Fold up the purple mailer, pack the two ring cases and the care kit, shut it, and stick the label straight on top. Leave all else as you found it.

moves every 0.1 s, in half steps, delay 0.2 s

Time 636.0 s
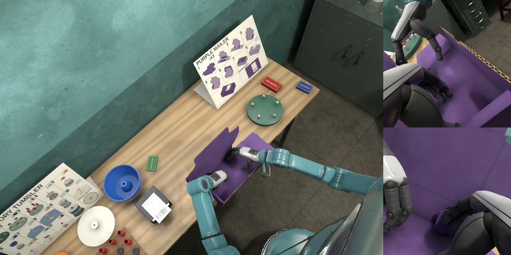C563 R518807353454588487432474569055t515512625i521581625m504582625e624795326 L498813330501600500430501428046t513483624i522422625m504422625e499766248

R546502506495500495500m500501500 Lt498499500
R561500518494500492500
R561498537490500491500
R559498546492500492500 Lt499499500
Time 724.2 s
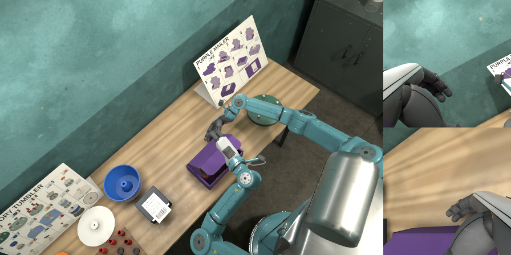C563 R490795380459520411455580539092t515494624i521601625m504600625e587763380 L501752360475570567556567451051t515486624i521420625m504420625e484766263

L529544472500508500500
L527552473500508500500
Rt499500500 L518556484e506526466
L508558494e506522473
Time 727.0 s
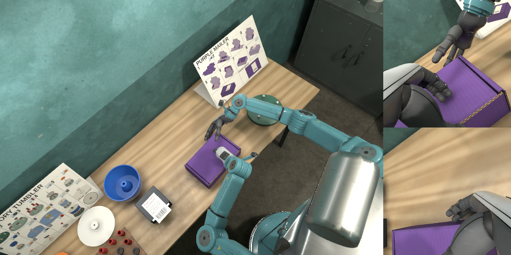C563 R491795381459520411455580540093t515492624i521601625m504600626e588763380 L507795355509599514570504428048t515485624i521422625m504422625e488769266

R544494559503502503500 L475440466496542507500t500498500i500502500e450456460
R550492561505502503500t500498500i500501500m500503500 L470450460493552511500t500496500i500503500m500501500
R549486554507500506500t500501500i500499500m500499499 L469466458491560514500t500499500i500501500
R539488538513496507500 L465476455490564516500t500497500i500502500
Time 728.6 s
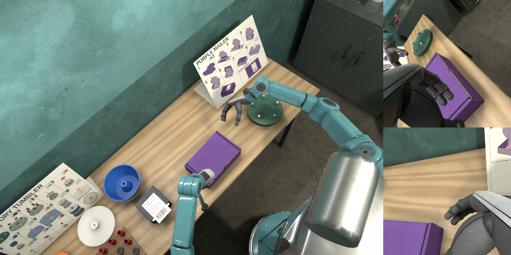C563 R515785399466552422435547560070t515505625i521589626m504591625e613759390 L477777316465594502426473439035t515478624i521428625m504428625e468744236

R520484501519490506500t500504499i500496500m500497500 L463522438491554539500t500501500i500499500m500501500
R520484501521490507500t500499500i500499500m500499500 L462524440491554539500t500501500i500500501m499500500
R520484503521490507500t500503500i500496500m500495500 L463524438489554540500t500501500i500500501m500499500
R520482503521490509500t500502500i500497500m500495500 L463524438491554541500i500501500
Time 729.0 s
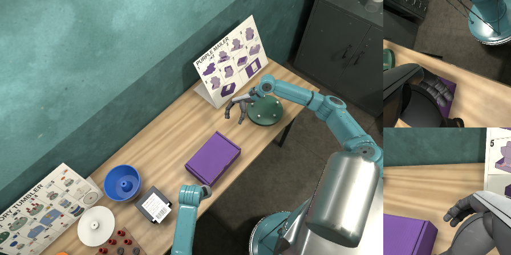C563 R519783399468561427429536561060t515510625i521584626m504587625e619758391 L470780306445582514419451468033t515477624i521429625m504430625e468743225

R520484501521490509500i500496500m500495500 L461524438491554539500t500499500m500501500
R520484501521490507500t500503500i500496500m500495500 L461524438491554539500
R522484501521490507500i500498500m500499500 L461524438491554539500
R522484501519490506500t501513498i500492499m500496499 L460524442491554539500
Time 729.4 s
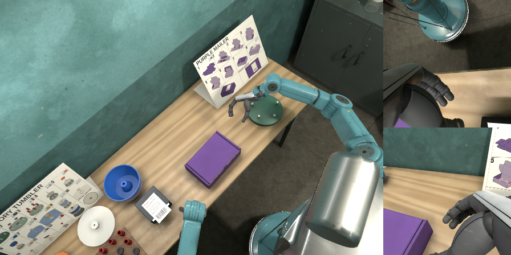C563 R524779400469571437423520560053t515512625i521580626m504581625e624757392 L460785292432563536434425506032t515477624i521430625m504430625e470741210

R520484501519490506500t500503500i500496500m500496500 L461526448491550539500t500499500i500502500m500502500
R518486502519492506500t500504500i500496500m500495500 L458534470498538534500t500498500
R518488502519492506500t499502500i500498500m500496500 L457544492506522528500t501492499i500506499m500503499
R514490501515492506500t500502500m500499500 L463546510512510521500t500498500i500502500m500501500
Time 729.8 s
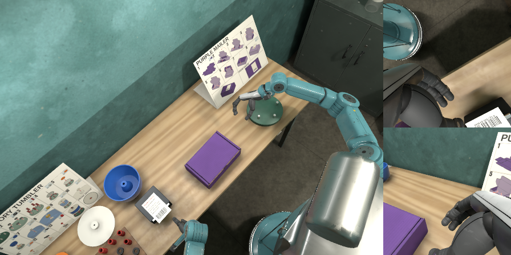C563 R528776401470578446418508557042t516518624i521575625m504576625e630755392 L451790283433547558463412528030t515476624i521431625m504431625e476739195

R512492501511494505500t501512498i500491498m500497499 L472540516511502515500t500494499i500505499m500503499
Rt500499500i501500500m500501500 L485524513506498508500t499502500i500499500m500500501
Rt500509499i500495500m500496500 L494510507503498503500
Rt499496501i500503501m500499501 Lt500503501
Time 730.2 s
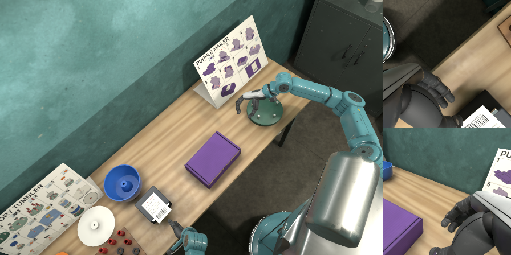C563 R530775401469582452416500554031t516525623i521569624m504573624e634754392 L445798285431535563475406524021t516471623i521435625m504434625e477742195

Lt500501501
Lm500500499
Ri500502500 L497500505m500501499
Ri500501500 L484500515
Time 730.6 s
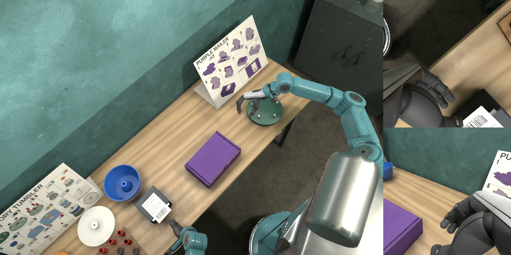C563 R530775401469582452416500554034t515522624i521571625m504572625e634754392 L445798285430534563475406523026t515474624i521433625m504433626e477742195

L474502523t500498499i500499500
L469502528t500494499i500502500m500501500
L471502530t500498500i500503500m500502500e485504529
L473502529500502500500t500498500i500501500m500501500
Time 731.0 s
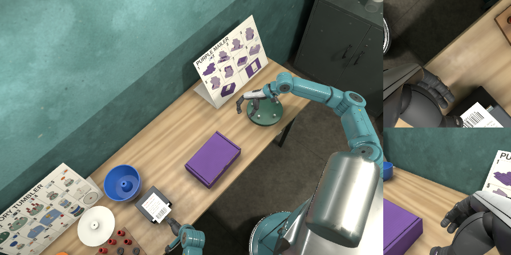C563 R530775401469582452416500554036t515522624i521572625m504572625e634754392 L441798289430534563475406523024t515472624i521433625m504433625e475744199

L477502521t500501500m500501500
Lt500499500i500501500
Lt500495499i500504500m500502500
Lt501492498i500505499m500502499
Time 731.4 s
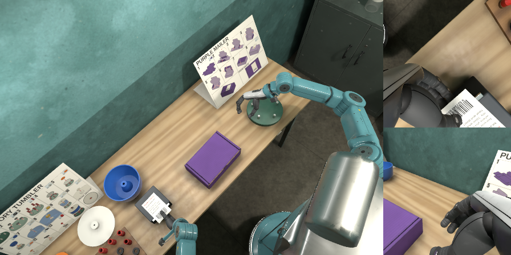C563 R530775401469582452416500554036t515522624i521572625m504572625e634754392 L436799294431534564475406523020t515470624i521435625m504435625e473745203

L500500500t500498500i500502500m500503500
Lt500500501i500503500m500504500
Li500502501
Lt500498501i500503501m500504501
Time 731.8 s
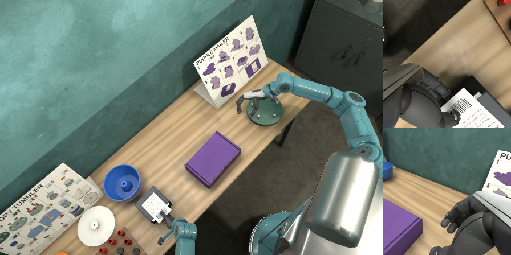C563 R530775401469582452416500554036t515522624i521572625m504572625e634754392 L436799294431534564475406523012t516465623i521438625m504438625e473745203

Lt500497500i500504500m500504500
Lt500496500i500506500m500505500
Lt500495500i500506500m500505500
Li500506500m500505500
